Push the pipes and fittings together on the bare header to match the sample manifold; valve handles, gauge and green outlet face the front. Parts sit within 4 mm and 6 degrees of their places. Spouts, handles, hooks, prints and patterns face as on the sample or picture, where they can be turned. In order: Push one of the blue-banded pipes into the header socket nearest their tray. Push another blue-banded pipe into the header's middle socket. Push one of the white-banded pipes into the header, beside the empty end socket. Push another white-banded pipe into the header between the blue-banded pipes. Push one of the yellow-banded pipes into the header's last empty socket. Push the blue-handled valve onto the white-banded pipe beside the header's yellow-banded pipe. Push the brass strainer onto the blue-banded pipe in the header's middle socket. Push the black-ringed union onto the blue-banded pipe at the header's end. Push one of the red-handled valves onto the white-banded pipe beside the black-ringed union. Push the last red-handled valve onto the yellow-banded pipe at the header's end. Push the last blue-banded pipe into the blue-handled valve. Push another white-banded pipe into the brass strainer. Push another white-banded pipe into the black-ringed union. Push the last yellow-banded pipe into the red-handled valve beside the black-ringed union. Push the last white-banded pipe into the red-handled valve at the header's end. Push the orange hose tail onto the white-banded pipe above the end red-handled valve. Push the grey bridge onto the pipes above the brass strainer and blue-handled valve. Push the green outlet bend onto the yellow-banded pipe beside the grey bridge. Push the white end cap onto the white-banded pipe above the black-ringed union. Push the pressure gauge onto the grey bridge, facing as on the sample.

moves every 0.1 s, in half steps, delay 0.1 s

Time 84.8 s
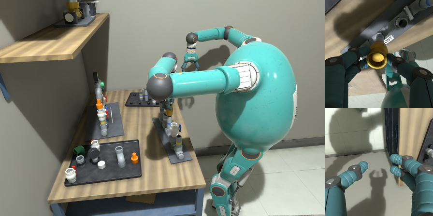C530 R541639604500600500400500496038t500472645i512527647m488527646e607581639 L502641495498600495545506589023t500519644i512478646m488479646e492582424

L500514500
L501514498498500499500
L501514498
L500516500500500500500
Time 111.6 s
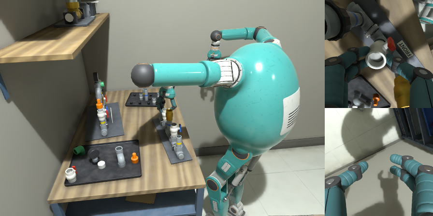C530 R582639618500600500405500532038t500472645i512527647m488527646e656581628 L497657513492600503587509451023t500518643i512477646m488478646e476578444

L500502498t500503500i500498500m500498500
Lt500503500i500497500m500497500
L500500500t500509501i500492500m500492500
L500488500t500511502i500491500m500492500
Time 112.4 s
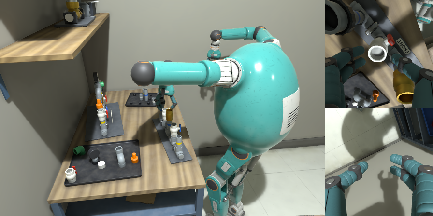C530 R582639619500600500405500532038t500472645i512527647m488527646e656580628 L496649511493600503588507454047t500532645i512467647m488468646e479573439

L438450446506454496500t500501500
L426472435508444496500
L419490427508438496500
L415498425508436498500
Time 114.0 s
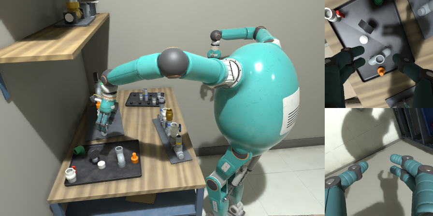C530 R582639618500600500405500532038t500472645i512527647m488527646e656580628 L425641447474597502515502599048t500533645i512467647m488468646e501558414

L418550431500438510500
L417570429500436510500
L417584429498436510500
L424584435496442510500
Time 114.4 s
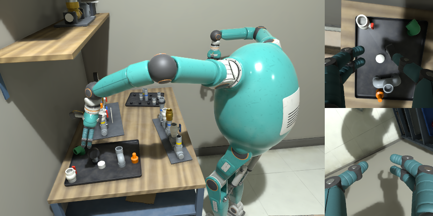C530 R582639619500600500405500532038t500472645i512527647m488527646e656580628 L408652433470595491472501596048t500533645i512467647m488468646e490569421

Re500500500 L432574442496450510500e446576558
L451554460496464506500
L469532479496478504500
L488518488498490502500
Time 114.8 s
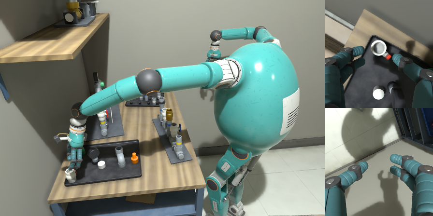C530 R582639619500600500405500532038t500472645i512527647m488527646e656580628 L396666422471593479442500582048t500533645i512467647m488468646e481583432

hold
hold
L500500502498500500500
hold
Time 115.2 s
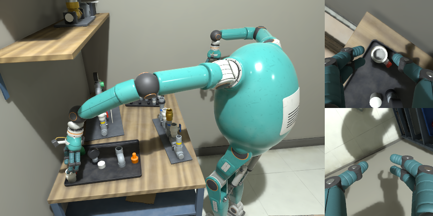C530 R582639618500600500405500532038t500472645i512527647m488527646e656580628 L395667420470593478440500580048t500533645i512467647m488468646e480584432

L500500502500500500500
L500502500
L500512500
L500526502500502500500
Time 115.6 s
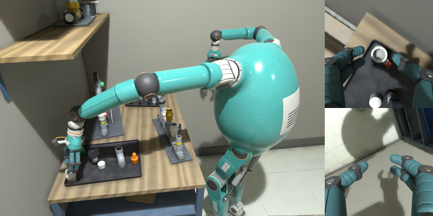C530 R582639619500600500405500532038t500472645i512527647m488527646e656580628 L395668421470593477440500580048t500533645i512467647m488468646e480585433

L500530504
L500526502500502502500
L500520502
L500516500
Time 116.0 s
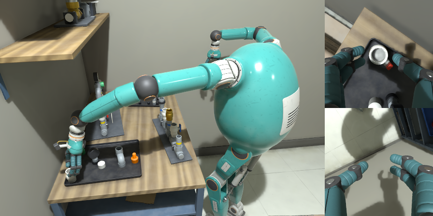C530 R582639618500600500405500532038t500472645i512527647m488527646e656580628 L395674421469593478441500581048t500533645i512467647m488468646e480588434

L500510500
hold
hold
Lt500496500i500504500m500504500
Lt500488500i500512500m500512500
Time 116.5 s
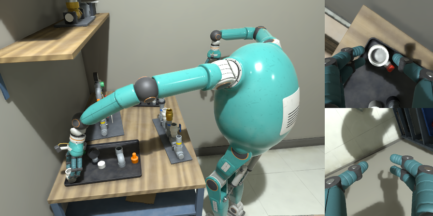C530 R582639619500600500405500532038t500472645i512527647m488527646e656580628 L395675421469593478441500581047t500532645i512468647m488469647e479589434

Li500512500m500512500
Lt500489500i500512500m500512500
Lt500497499i500503499m500503499
Lt500485494i500511496m500510496
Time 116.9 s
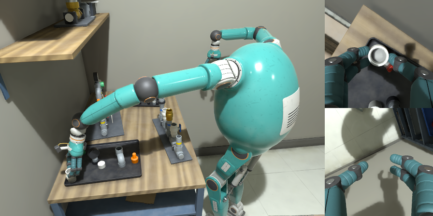C530 R582639619500600500405500532038t500472645i512527647m488527646e656580628 L395675421469593478441500581027t500523646i512478647m488479647e479589434

Lt500474487i500520492m500518492
Lt500470485i500524490m500522491
L500500500t500472486
Lt500472486i500526489m500524490
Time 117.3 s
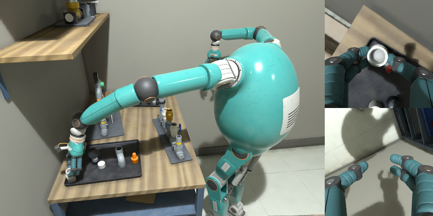C530 R582639619500600500405500532038t500472645i512527647m488527646e656580628 L395675421469593478441500581024t500519644i512478646m488480646e479588434

hold
hold
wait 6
L500502500e504512490
Le506516486
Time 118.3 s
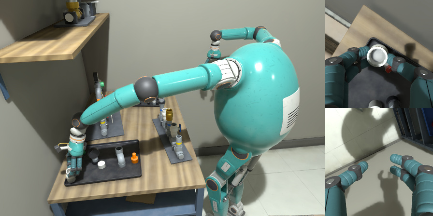C530 R582639619500600500405500532038t500472645i512527647m488527646e656580627 L395675421469593478441500581023t500519644i512478646m488480646e480589433

L500502498502500500500
Le506516488
L500504500
Le506518490
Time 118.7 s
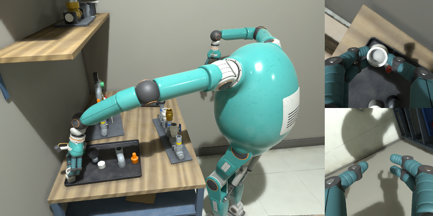C530 R582639619500600500405500532038t500472645i512527647m488527646e656581628 L394675421469593478441499581023t500519644i512478646m488480646e481592431

Le506522490
L502504498e504522488
Le504520490
L502506500e504520492
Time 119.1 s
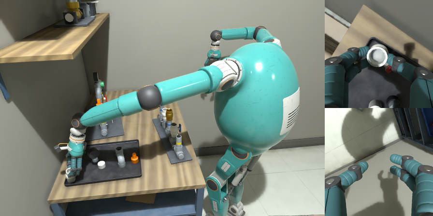C530 R582639618500600500405500532038t500472645i512527647m488527646e656581627 L394675421469593478441499581023t500519644i512478646m488480646e482596428

L502506500500500498500e506522494
Le504524496
Le506524496
Le506526496
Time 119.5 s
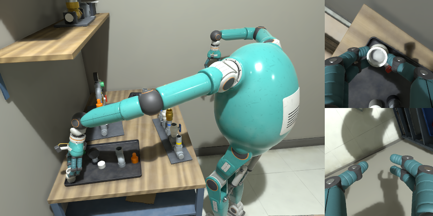C530 R582639619500600500405500532038t500472645i512527647m488527646e656581628 L394674421470593478441500581023t500519644i512478646m488480646e484601427

Lt500473488i500527489m500524490e506528498
Le506528500
L502508500e506528500
Le506528502
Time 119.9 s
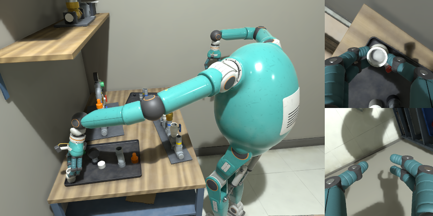C530 R582639619500600500405500532038t500472645i512527647m488527646e656580627 L394674421469593478441499581023t500520644i512478646m488480646e485606426

Le506530504
Le504532506
Le504532508
L502502502
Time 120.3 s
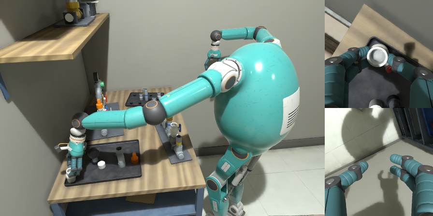C530 R582639619500600500405500532038t500472645i512527647m488527646e656581628 L394674421469593478441499581023t500520644i512478646m488480646e486612427

L502490502
L500466500
L500436500500502500500e503474482
L516416503500510500500e517464459
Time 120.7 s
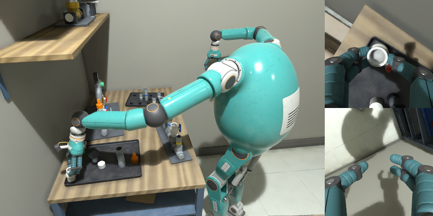C530 R582639618500600500405500532038t500472645i512527647m488527646e656581628 L395667421469593478441500581023t500520644i512478646m488481646e487609425

L538406509500520500500e534452433
L555408514502528500500e547458424
L569426518502534498500e556474428
L575430519502540500500e560480430
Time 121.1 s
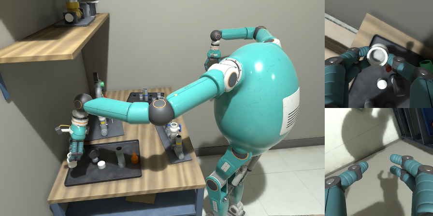C530 R582639618500600500405500532038t500472645i512527647m488527646e656581627 L404650424466593484455500589023t500520644i512478646m488481646e496601409

Re500496500 L587440525500546500500e566498436
L599454529500552500500e572516441
L605470528502556500500e572528449
L607486528502556498500e573534457
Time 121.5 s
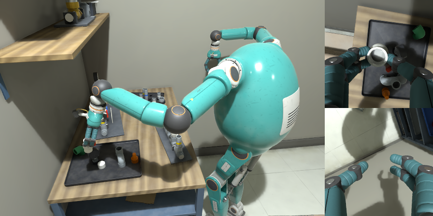C530 R582639619500600500405500532038t500472645i512527647m488527646e656580627 L426637431462592499495500600023t500520644i512478646m488481646e512603396

L605498528500556498500
L603500530502556500500
L597502529502552500500
L587502525502548500500
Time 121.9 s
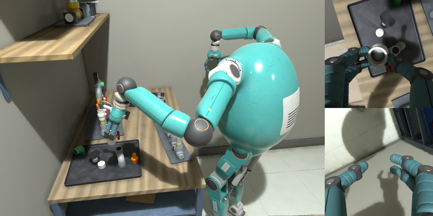C530 R582639619500600500405500532038t500472645i512527647m488527646e656580627 L449637438464592513535500594023t500520644i512478646m488481646e527610389

L565502520502536498500
L538502513502522498500
L518502507
Li500527488
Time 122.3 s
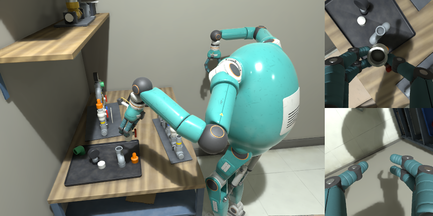C530 R582639619500600500405500532038t500472645i512527647m488527646e656580627 L459637441467592520552500585023t500520644i512478646m488481646e534612388

L500500500500502500500
hold
hold
hold
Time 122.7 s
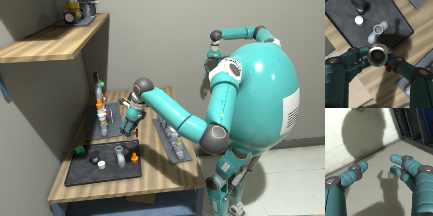C530 R582639619500600500405500532038t500472645i512527647m488527646e656580627 L459637441468592520553500585023t500520644i512478646m488481646e534612388

L498500504 B500500501
L496500508 B500500503
L494500512500502500500 B500500506
L493500516500504500500 B500500508
L491500520500504500500 B500500511
